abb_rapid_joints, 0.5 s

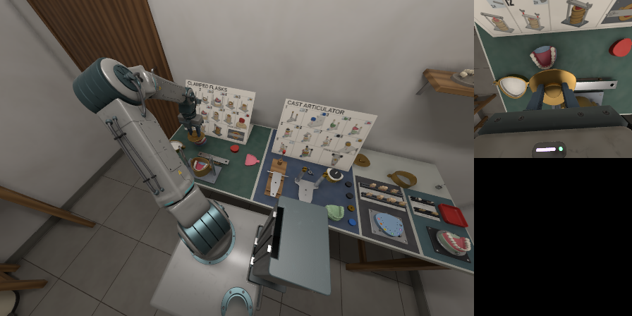R joints 28 41 -43 101 36 51 5, 333 -442 130, 1 -1 -100, -100 2 -1, 36. Torso joints 581. Base. Head -74 54. Camera -55 79 733, 17 -57 -80, -96 -28 0
MoveAbsJ [27.6,41.5,-42.8,101.3,35.6,51.1,4.7], vmax, fine, tool0;
g_MoveTo 35.7;
Set_torso [580.8];
Set_base [0.0,0.0,0.0];
Set_head [-73.5,53.5];

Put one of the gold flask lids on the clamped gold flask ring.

MoveAbsJ [17.5,28.7,-47.9,124.6,33.7,39.8,3.7], vmax, fine, tool0;
g_MoveTo 25.6;
Set_base [-0.1,0.0,0.0];
